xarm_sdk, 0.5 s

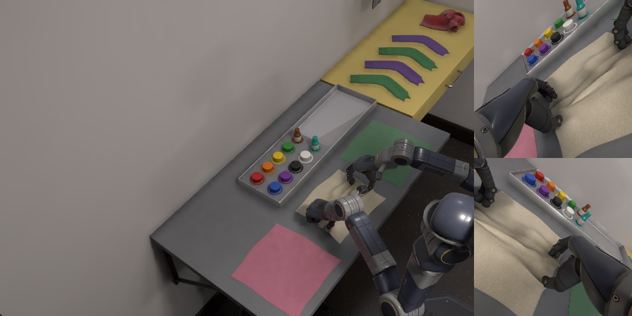R 471 -108 816, 1 5 -100, 100 3 1, 49, tips 15 15 125, 24 78 125, 7 81 126, -9 40 66, -21 40 59. L 486 104 815, 0 -5 -100, -99 13 -1, 37, tips 15 -22 124, 24 -75 125, 6 -73 125, -10 -41 65, -22 -40 59. Base. Camera -64 961 2207, 51 -47 -72, -76 -65 -11
right.set_servo_cartesian([470.6, -107.9, 816.0, 179.2, -2.9, 91.5])
right.set_gripper_position(437)
right.move_thumb(15.3, 15.4, 124.5)
right.move_index(24.1, 78.1, 125.4)
right.move_middle(6.7, 81.5, 125.9)
right.move_ring(-9.5, 39.7, 65.8)
right.move_little(-21.0, 39.5, 59.2)
left.set_servo_cartesian([485.9, 103.5, 814.9, -179.5, -2.8, -97.6])
left.set_gripper_position(329)
left.move_thumb(15.1, -21.9, 123.9)
left.move_index(24.1, -74.9, 125.1)
left.move_middle(6.4, -73.3, 124.8)
left.move_ring(-10.0, -41.1, 64.6)
left.move_little(-21.7, -39.8, 58.6)
base.move(0.0, 0.0, 0.0)

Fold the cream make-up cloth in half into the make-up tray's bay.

right.set_servo_cartesian([469.8, -107.3, 814.4, 179.5, -3.0, 91.5])
right.set_gripper_position(397)
right.move_thumb(15.2, 16.1, 124.4)
right.move_index(24.1, 78.4, 125.5)
right.move_middle(6.2, 75.7, 125.5)
right.move_ring(-9.5, 39.8, 65.9)
right.move_little(-20.8, 39.5, 59.2)
left.set_servo_cartesian([485.8, 103.4, 813.6, -179.6, -2.8, -97.6])
left.set_gripper_position(426)
left.move_thumb(15.1, -13.9, 124.4)
left.move_index(24.1, -74.6, 125.1)
left.move_middle(6.4, -77.4, 125.7)
left.move_ring(-10.0, -40.1, 65.9)
left.move_little(-20.7, -38.8, 59.9)
base.move(-0.1, 0.0, 0.0)
